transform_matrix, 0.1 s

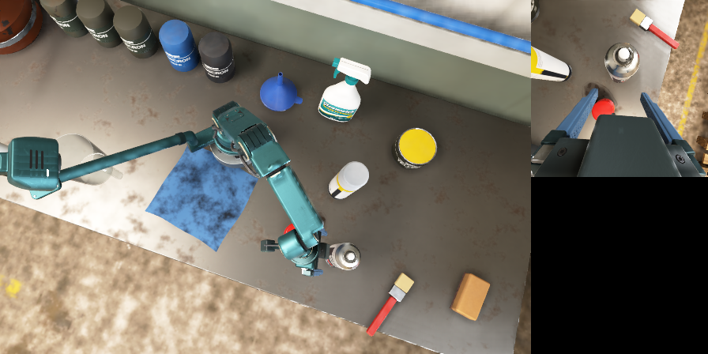R 382 57 1047, 21 30 -93, 82 -57 0, 80. Camera 322 -69 1913, -19 10 -98, 44 90 1
matrix: 0.530 0.820 0.214 0.382 0.762 -0.572 0.303 0.057 0.371 0.002 -0.929 1.047; gripper: 0.080

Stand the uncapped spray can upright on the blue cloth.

matrix: 0.531 0.820 0.213 0.400 0.762 -0.572 0.303 0.084 0.371 0.002 -0.929 1.030
